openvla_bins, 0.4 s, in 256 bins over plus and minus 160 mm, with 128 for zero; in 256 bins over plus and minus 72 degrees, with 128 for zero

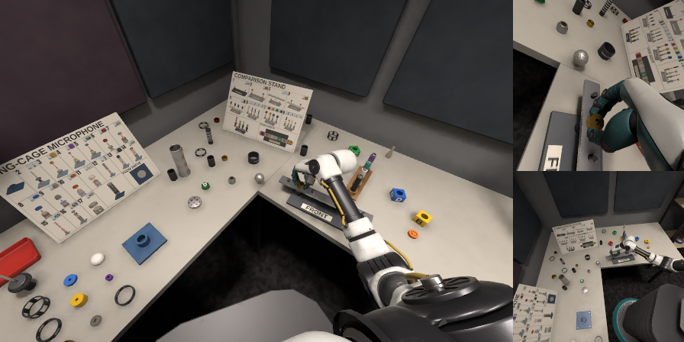R 171 50 825, 0 67 75, -61 -59 53, 19, tips 14 28 124, 24 61 125, 7 65 126, -10 43 56, -22 41 51. Base. Head -18 48. Camera 736, 0 -67 -75

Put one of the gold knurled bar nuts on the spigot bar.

128 128 129 128 181 188 12 128 128 128 128 128 128 127 127 127 128 128 128 128 128 128 128 128 128 128 128
